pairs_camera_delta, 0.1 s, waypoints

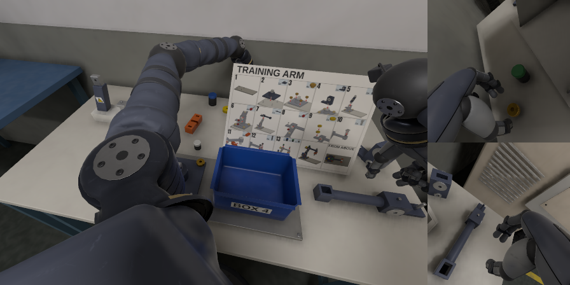R 355 68 369, 0 67 74, 98 15 -13, 38, tips 15 20 124, 23 73 125, 6 73 125, -10 40 66, -21 39 59. L 179 -195 778, 0 67 74, -99 -8 7, 47, tips 15 -16 124, 24 -78 125, 6 -78 125, -10 -40 66, -22 -39 60. Base. Head 59 48. Camera 511, 0 -67 -74

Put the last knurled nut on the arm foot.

R: position x=+0 y=+0 z=+0 grip=+1 thumb thumb_x=+0 thumb_y=-1 thumb_z=+0 index index_x=+0 index_y=+0 index_z=+0 middle middle_x=+0 middle_y=+0 middle_z=+0 ring ring_x=+0 ring_y=-1 ring_z=+0 little little_x=-1 little_y=+0 little_z=-1 | L: position x=+0 y=+0 z=+0 grip=+1 thumb thumb_x=+0 thumb_y=+0 thumb_z=+0 index index_x=+0 index_y=+0 index_z=+0 ring ring_x=+0 ring_y=+0 ring_z=+0 little little_x=+0 little_y=+0 little_z=-1 | head pan=-0.9 tilt=+0.0
